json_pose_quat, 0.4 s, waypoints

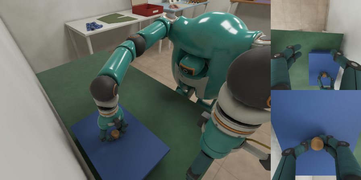R 636 6 905, 0 1 -100, -100 -3 0, 14, tips 0 -16 144, 12 16 145, -12 15 145. L 554 272 1043, 0 0 -100, 100 1 0, 79, tips 0 49 145, 12 -48 147, -12 -48 147. Base. Camera 750 271 1375, -49 -58 -66, -75 66 -2
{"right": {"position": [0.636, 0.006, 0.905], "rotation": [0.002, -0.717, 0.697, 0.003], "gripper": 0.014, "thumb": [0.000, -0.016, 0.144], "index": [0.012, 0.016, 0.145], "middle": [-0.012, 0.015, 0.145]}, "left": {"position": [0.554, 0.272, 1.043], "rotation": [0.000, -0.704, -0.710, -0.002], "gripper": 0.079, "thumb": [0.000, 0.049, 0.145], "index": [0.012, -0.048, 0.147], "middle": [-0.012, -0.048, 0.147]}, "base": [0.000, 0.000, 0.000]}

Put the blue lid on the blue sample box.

{"right": {"position": [0.636, 0.002, 0.905], "rotation": [0.003, -0.714, 0.700, 0.002], "gripper": 0.000, "thumb": [0.000, 0.006, 0.133], "index": [0.012, -0.002, 0.138], "middle": [-0.012, -0.001, 0.138]}, "left": {"position": [0.554, 0.271, 1.044], "gripper": 0.080}}
